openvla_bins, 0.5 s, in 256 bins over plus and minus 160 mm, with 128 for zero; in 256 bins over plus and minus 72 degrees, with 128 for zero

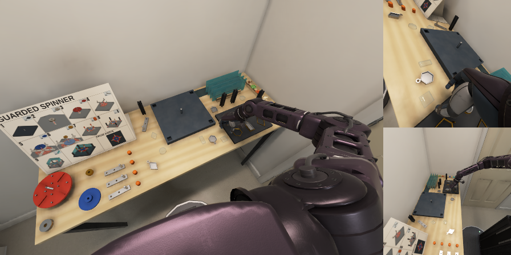R 174 8 748, 7 69 72, -77 -42 48, 26, tips 13 13 105, 12 66 105, 6 37 62, -9 34 56, -18 33 50. Base. Camera 1553, 0 -53 -85

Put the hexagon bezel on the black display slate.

95 135 130 128 85 85 82 128 128 128 128 128 128 128 128 128 128 128 128 128 128 128 128 128 128
